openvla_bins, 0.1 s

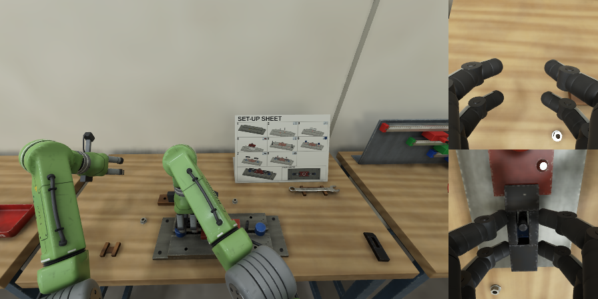R -108 232 648, 0 82 58, 2 58 -82, 24, tips 18 -20 145, 18 20 145, -18 20 145, -18 -20 145. L -384 61 684, -1 16 99, 100 -1 1, 39, tips 18 28 146, 18 -28 146, -18 -28 146, -18 28 146. Base. Camera 655, 0 -81 -58

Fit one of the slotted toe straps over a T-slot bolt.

128 129 129 128 128 128 18 128 128 128 128 128 128 128 128 128 128 128 128 128 128 128 128 128 128 80 128 128 128 128 128 128 128 128 128 128 128 128 128 128 128
